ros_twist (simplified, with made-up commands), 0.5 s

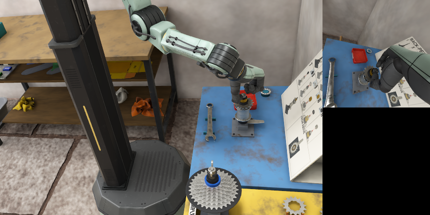R 548 -260 964, 2 3 -100, 63 78 4, 12, tips 22 34 129, 23 78 131, 8 52 88, -13 48 78. Base. Camera 490 -1179 1679, -20 76 -62, 98 14 -14

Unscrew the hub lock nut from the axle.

twist: {linear: {x: -0.005, y: -0.006, z: 0.001}, angular: {x: 0.01, y: 0.00, z: -1.43}}
gripper: {position: 0.011}
thumb: {thumb_x: 0.000, thumb_y: 0.000, thumb_z: 0.000}
index: {index_x: 0.000, index_y: 0.000, index_z: 0.000}
middle: {middle_x: 0.000, middle_y: 0.000, middle_z: 0.000}
ring: {ring_x: 0.000, ring_y: 0.000, ring_z: 0.000}
cmd_vel: {linear: {x: 0.000, y: 0.000}, angular: {z: 0.000}}
